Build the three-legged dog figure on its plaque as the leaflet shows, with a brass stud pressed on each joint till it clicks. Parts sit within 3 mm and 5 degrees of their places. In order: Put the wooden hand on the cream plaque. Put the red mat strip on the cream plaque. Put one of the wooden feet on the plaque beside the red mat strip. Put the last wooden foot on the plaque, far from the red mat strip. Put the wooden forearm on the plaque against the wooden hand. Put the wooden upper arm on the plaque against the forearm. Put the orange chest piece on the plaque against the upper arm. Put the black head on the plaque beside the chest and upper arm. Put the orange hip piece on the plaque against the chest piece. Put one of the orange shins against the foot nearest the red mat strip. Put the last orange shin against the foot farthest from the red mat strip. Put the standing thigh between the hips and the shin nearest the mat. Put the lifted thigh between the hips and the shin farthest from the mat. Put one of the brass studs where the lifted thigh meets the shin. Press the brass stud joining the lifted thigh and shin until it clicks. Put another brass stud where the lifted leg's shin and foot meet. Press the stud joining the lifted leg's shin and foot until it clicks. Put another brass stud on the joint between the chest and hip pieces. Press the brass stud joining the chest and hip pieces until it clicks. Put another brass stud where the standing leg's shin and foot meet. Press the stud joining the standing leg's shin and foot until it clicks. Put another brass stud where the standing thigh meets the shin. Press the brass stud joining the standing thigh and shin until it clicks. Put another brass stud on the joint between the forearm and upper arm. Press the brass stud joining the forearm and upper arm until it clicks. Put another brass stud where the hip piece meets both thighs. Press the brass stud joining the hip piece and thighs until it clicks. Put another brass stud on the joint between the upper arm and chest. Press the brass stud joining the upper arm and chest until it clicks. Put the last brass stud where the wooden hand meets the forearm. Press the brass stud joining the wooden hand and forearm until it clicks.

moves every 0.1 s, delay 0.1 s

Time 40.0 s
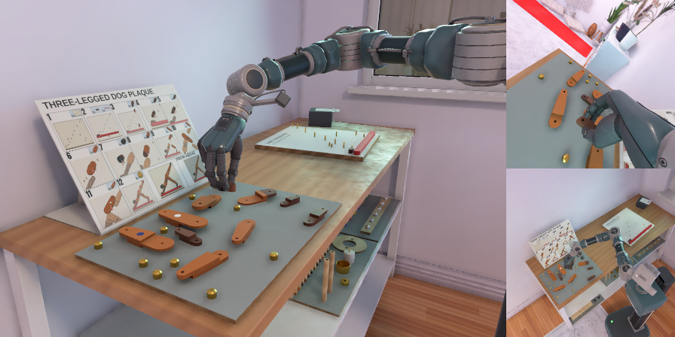C518 R486570438501600501446501416013t515532624i524559625m507560625r490542556l478541551e559502498

hold
R498501498
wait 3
R499500499
B495498496
B487494489
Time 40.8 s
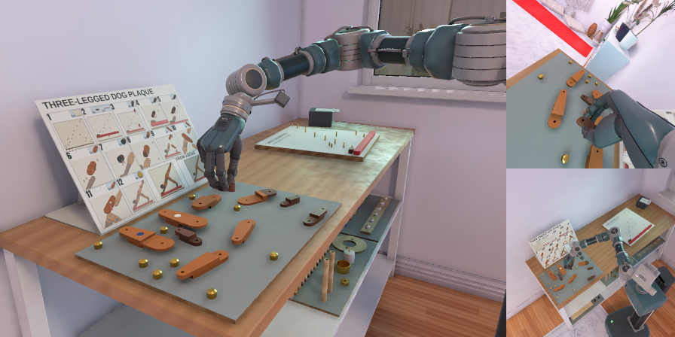C518 R486570439501600501446501416013t515532624i524559625m507560625r490542556l478541551e559502498

B477488480
B467483471
B458480464
B451477458
B446475453
